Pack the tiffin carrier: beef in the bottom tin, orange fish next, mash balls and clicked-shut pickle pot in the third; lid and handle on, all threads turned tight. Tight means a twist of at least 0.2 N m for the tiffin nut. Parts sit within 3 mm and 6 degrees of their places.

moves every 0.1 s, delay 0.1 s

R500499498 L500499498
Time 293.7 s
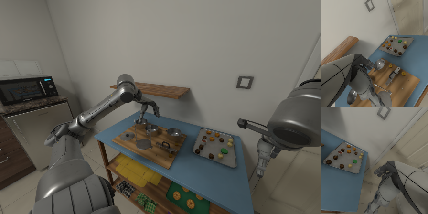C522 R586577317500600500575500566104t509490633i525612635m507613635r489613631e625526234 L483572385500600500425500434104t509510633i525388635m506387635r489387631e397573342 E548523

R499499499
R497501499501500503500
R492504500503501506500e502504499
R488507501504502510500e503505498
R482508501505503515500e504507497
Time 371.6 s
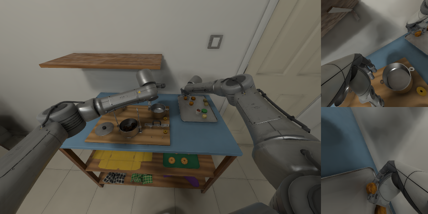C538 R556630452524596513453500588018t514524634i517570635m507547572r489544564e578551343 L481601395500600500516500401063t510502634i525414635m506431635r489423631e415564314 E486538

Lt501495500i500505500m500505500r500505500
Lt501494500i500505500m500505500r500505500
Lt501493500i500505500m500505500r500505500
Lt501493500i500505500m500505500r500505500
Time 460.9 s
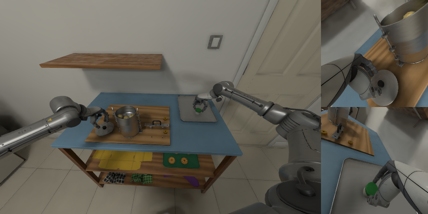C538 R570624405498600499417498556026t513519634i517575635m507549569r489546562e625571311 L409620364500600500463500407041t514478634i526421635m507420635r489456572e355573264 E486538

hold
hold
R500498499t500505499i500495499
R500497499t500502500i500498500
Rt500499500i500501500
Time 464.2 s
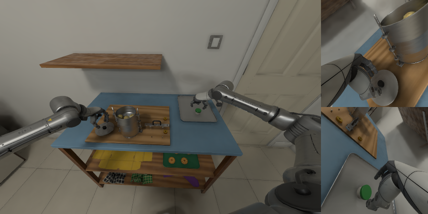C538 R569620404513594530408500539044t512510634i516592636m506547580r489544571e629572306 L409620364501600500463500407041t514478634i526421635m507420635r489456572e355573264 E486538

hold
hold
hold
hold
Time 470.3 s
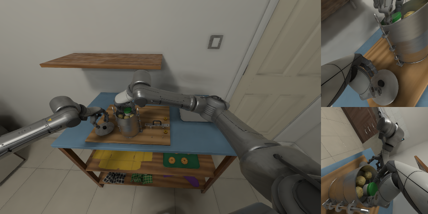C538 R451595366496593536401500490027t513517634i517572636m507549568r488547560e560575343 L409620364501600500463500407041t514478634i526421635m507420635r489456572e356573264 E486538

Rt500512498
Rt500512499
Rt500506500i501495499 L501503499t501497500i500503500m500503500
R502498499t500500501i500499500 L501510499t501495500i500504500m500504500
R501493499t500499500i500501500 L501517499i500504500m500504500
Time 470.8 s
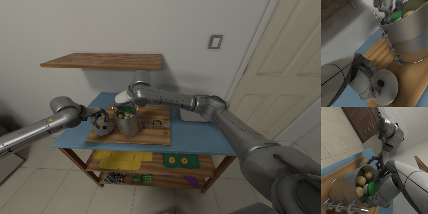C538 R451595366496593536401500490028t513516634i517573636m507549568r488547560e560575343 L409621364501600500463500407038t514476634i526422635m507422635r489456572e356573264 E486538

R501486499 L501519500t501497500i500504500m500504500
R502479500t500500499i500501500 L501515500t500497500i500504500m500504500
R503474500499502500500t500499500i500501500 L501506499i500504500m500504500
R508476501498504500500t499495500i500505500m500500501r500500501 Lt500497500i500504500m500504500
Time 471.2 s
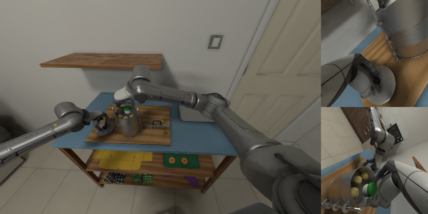C538 R452589366496593536401500490030t513515634i517575636m507549568r488547560e560572344 L409628364501600500463500407029t515472634i526427635m506427635r489456572e357577263 E486538

R515484503497506500500t499494500i500511500m500499506r500498505 Lt500497500i500504500m500504500
R524496506495510500500t500497500m500498508r500499505 Lt500497500i500504500m500504500
R532504508493515500500t500501500m500498508r501499506 Lt501496500i500504500m500504500
R533505508491520500500t501503500m500500506r501499506 Li500505500m500504500
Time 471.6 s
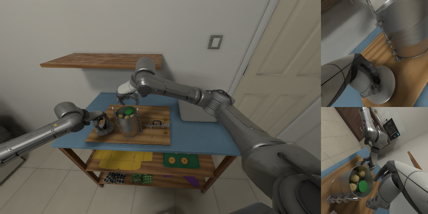C538 R457584367499595533400500499039t512510634i517584636m507547573r489545564e563568345 L409628364501600500463500407023t515471634i526431635m506431635r489456572e357577263 E486538

R527503506490523501500t501504500m500501504 Lt501495500i499500500m500504500
R522503504489524502500m500501503r500499504 Lt501496500m500505500
R523507503490524503500t501503500 Lt501496500m500499500
R529517501490523504500 Lt501495500i500499500
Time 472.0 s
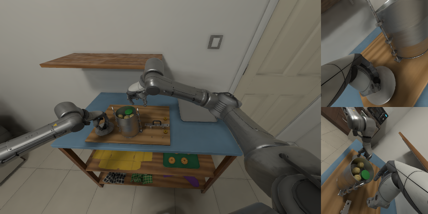C538 R470586369505599516406500533036t513514634i517586636m507547580r489544570e570570343 L409628364501600500463500407017t516467634i525432635m506435636r489456572e357577263 E486538

R537530498491522504500t500501500 Lt500499500i500501500m500502499
R541537496493519504500 Lt500493498i500505499m500507498r500500498
R539538495495515504500 Lt501486495i499509497m500511496r500500497
R532532495496510503500 Lt502481493i499510496m500511495r500500497
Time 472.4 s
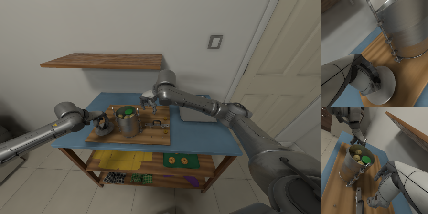C538 R484599368502600503420499560035t513516634i517586636m507547580r489544571e582580337 L409628364501600500463500407015t516465634i526433635m507435635r489456571e357577263 E486538

R523522496497506501500 Lt502481494i498508497r500500497
R513512497 Lt502481494i498508498m499510496r500500497
Lt501482494r500500497
Lt501482494r500500497
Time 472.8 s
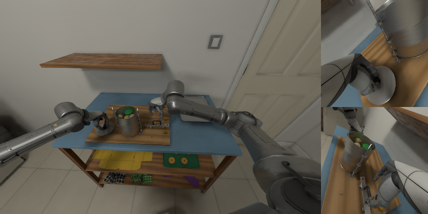C538 R492607367500600500425500566035t513516634i517586636m507547580r489544571e592587330 L409628364501600500463500407013t516464634i525434635m507436635r489456567e356577263 E486538

Lt501482494i499509497r500499497
Lt501482494r500499497
Lt501482494r500499497
Lt501482494
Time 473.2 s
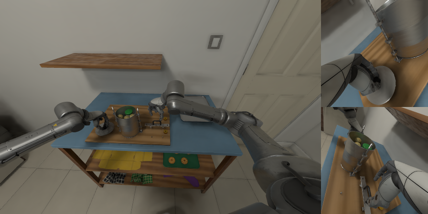C538 R492607367500600500425500566035t513516634i517586636m507547580r489544571e592587330 L409628364501600500463500407013t516464634i526434635m506436635r489456563e357577263 E486538

Lt501482494r500499498
R500500499 Lt501482494
Lt501482494r500498499
Lt501482494
Lt501482494
Lt501482494
Rt500497500i500504500m500500504 Lt501482494
Rt498490501i503513501m499505524 Lt501482494
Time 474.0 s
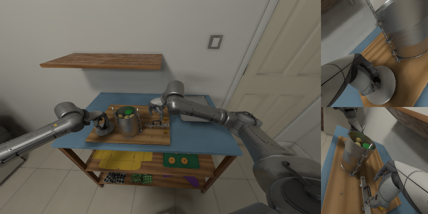C538 R492608367500600500424500566035t513516634i517586636m507547580r489544571e592588330 L409628364501600500463500407013t516464634i526434635m506437635r489453560e357577263 E486538

Rt497481500i505518501m498529547 Lt501482494
Rt497478499i508521499m498556548 Lt501482494
Rt498484498m500554529 Lt501482494
Ri504507498m503538508 Lt501482494
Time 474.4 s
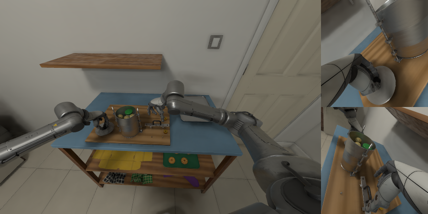C538 R492608367500600500424500566075t510498635i522605637m504573627r489544571e592588330 L409628364501600500463500407013t516464634i526434635m506437635r489453560e357577263 E486538

Rm502517500 Lt501482494
Lt501482494
R501499500500501500500t500502501i500502500m500497500 L501499499t501482494
R501500500500505500500t501506501i500500499m500491500 L501492499t501482494
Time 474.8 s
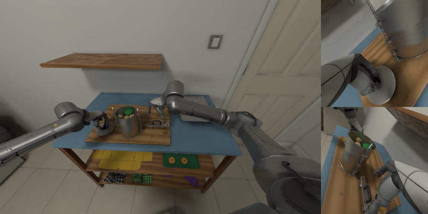C538 R492608367500600500424500566104t509490633i525608636m507612635r489544571e592588330 L409628364501600500463500407013t516464634i526434635m506437635r489453560e357577263 E486538

R501501500499511499500t501509501i500496499m500488500 L501481499t500482494
R501502500498520498500t502510500i500492499m500489500 L502463499t500482494m500509496
R501502502497527498500t501507500i500490500m500489500 L505448498t500482494
R502502502496533497500i501490500m500489500 L507438498t500482494
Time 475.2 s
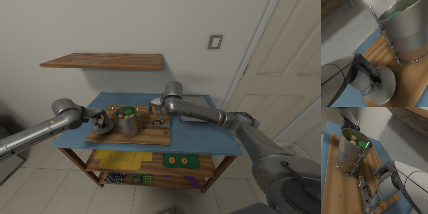C538 R492608367501600498436502577087t510498635i525604635m507600635r489544571e590589331 L409621364501600500463500407012t516464634i526434635m506437635r489453560e356573264 E486538

R502503502495536497500t501502498i500489500m500489500e472503509 L509434498t500482494
R502503502496535498500t501506500i500489500m500489500e478489512 L508432498t500482494
R502503502496532498500t501509500i500489500m500489500e486476514 L508434498t500482494
R503501502497524499500t502510500i500489500m500490500e492473513 L510444498t500482494
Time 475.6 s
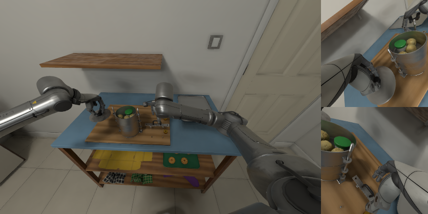C538 R493609368501600491473509596070t511503634i525592635m506588635r489544571e580589334 L412598364500600500463501407013t516464634i526434635m506437635r489453560e355560267 E486538

R502500501498516500500t502511500i500489500m500495500e496479509 L514456498t500482494
R502500501499508500500t502511500i500495500m500497500 L521472498t500482494
Rt502511500i500496500 L530483497t500482494
Rt500501500m500498500 L544487496t500482494i498509497
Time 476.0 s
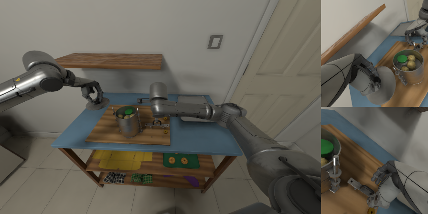C538 R493610369499599487504513599046t513515634i525578635m506577635r489544571e579580338 L416577363500600500463500407013t516464634i526434635m506437635r489453560e357551271 E486538

Rt500506499i500494499m500495499r500500498 L556485495t500482494
R501499499500500500500t500501500i500499500m501500500r500500501 L559486495t500482494e523492532
Rt500501500m500501500r500500501 L554491495t500482494
Rt500506500i500499500m500499500r499500500 L540501495t500482494
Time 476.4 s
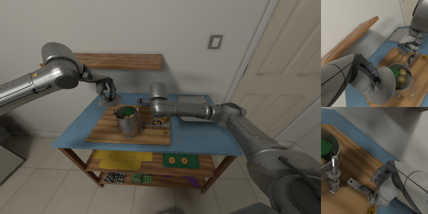C538 R493611369499599487505513599035t514523634i525574635m506574635r489544570e578581338 L435571362500600500463500407013t516464634i526434635m506437635r489453560e365548282 E486538

Rt500501500i500501500m500501500r500499500 L527512496t500482494
Rt500501500m501500500r500499500 L515526498t500482494
Rt500499500m500502500r500500501 L508536498500500500500t500482494
Ri500501500 L504534498t500482494
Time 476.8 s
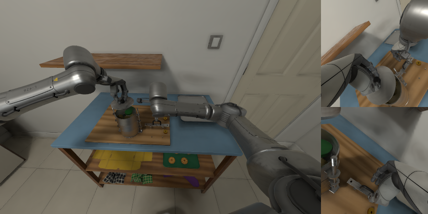C538 R493610369499599487505513599032t515526634i525574635m507575635r489543571e578580338 L450574360500600500463500407013t516464634i526434635m506437635r489453560e370550289 E486538

L501524499t500482494
L500511499t500482494
Lt500482494
Lt500482494
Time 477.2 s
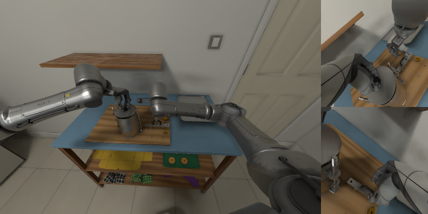C538 R493610369499599487505513599034t514525634i525576635m507576635r489543572e578581338 L451586360500600500463500407013t516464634i526434635m506437635r489453560e370558288 E486538

L500499499t500482494
Lt500482494
Lt500482494m500508497
Lt500482494
L500501499501500500500t499482494
L499504499501500501500t499482494
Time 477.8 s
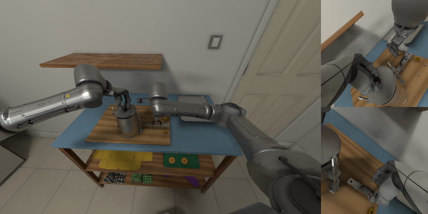C538 R493610369499599487505513599034t514525634i525576635m507576635r489543572e578581338 L451587360500600500463500407013t516464634i526434635m506437635r489453560e370558288 E486538

L499505499t499482494
L500505499t499482494
Lt499482494
Lt499482494
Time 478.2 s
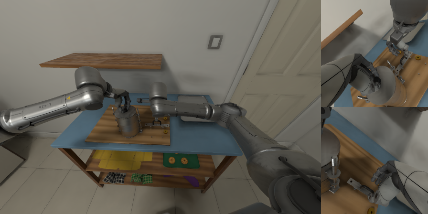C538 R493610369499599487505513599034t514525634i525576635m507576635r489543572e578581338 L451589360499600501463500407013t516464634i526434635m506437635r489453560e370559288 E486538

Lt499482494
Lt499482494
R500501499t500501500i500499500m500499500 Lt499486496i499507498m500506497
R500507499t501504500i500496500m500496500e503494501 Lt500495499i500502499m500502499
R500514498e505491501 L501498499t500501500i500499500m500499500
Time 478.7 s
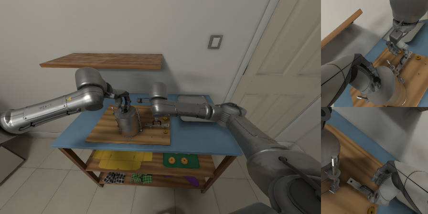C538 R493610369499599487505513599034t514525634i525576635m507576635r489543572e578581338 L451589360499600501463500407013t516464634i526434635m506437635r489453560e370559288 E486538

R501516499i500496500m500496500e505496500
R501516499t500503500i500496500m500496500 L501497499t500501500i499499500m500499500
R500510499i500496500m500496500 L500490499i500499500m500499500
Rt500503500i500496500m500496500 L499482499t500502500i500497500m500497500
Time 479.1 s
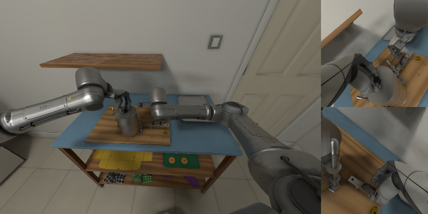C538 R493617369499599487505513599025t515529634i525571635m507571635r489543572e580579338 L451589360499600501463500407017t516467634i526433635m507435636r489453560e370559288 E486538

Rt500503500i500496500m500496500 L495480498t499506500i500494500m500492500r500501503
Rt500503500i500496500m500496500 L490484498t498510500i500491500m500489500r500503506
Rt500503500i500495500m500496500 L477496498t498511500i500489500m500488500r500503507
Rt500503500i500495500m500496500 L465506500t498509500i500490500m500490500r500502507
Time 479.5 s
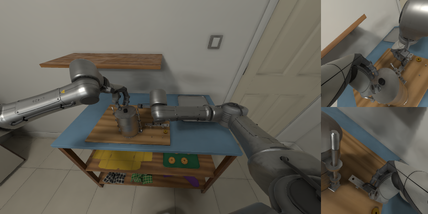C538 R493618369499599487505513599018t516532634i525566635m507566635r489543572e580580338 L450582360499600501463501407025t515470634i526428635m507430636r489454562e369555288 E486538

Rt500503500i500495500m500496500 L458512505i500494500r500501505
Rt500503500i500495500m500496500 L459513510
Rt500503500i500495500m500495500 L468520511500499500500
Rt501503501i500494500m500495500 L476529510r500500501
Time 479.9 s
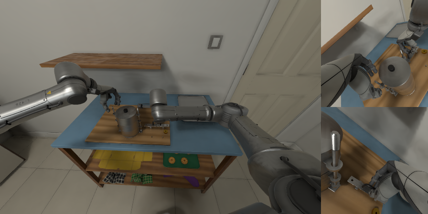C538 R493618369499599487505513599008t516536634i526560636m507561635r489543572e580580338 L434586363499600501463500407047t513481634i526417635m507418636r489457570e362557279 E486538

Rt500501500i500498500m500500499 L477538510500499500500e496517491
R501500499t501509497i499496498m500498498r500500498 L475542511
Rt502518493i498493496m499494496r500500497 L479536508
Rt502522492i497490495m499491496 L487525505
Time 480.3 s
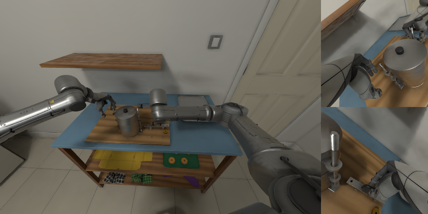C538 R493618369499599487505513599006t516536635i526558636m507559635r489543572e580580338 L424598367500600500464500407047t513481634i526417635m507418636r489457571e360563274 E486538

Rt502520493r500500497 L495512502500500500500
Rt502520493i497489496m500491496r500500497
Rt502520493r500500497 L501499499
Rt502520493r500501497
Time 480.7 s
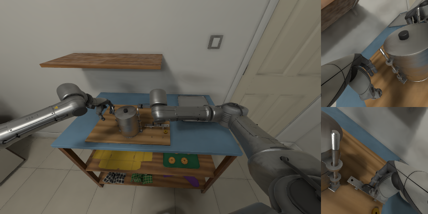C538 R493618369499599487505513599004t517538634i526558635m506558635r489543567e580580338 L419608369500600500464500407047t513481634i526417635m507418636r489457571e360567273 E486538

Rt502520492r500501497
Rt502520492r500501497
Rt502520492r500501497
Rt502520493r500501497 L502499500
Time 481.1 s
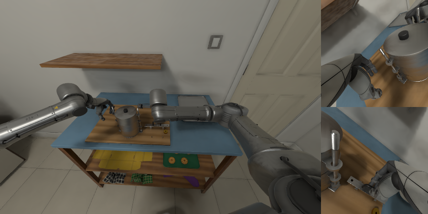C538 R493618369499599487505513599004t517538634i526558636m507558635r489545564e580580338 L419608369500600500464500407047t513481634i526417635m507418636r489457571e360567273 E486538

Rt502520493
Rt502520493r500501498
Rt502520492r500501499
Rt502520492
R501495499t502520492
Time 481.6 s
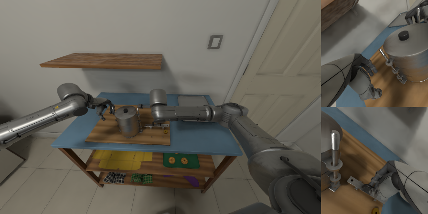C538 R493618369499599487505513599004t517538634i526558636m507558635r489546560e580580338 L420608369500600500464500407047t513481634i526417635m507418636r489457571e360567273 E486538

R501487499t501520492
R498473501t501520493e496476508
R493458503t501519493e494451514
R489445506t501519493e489441515
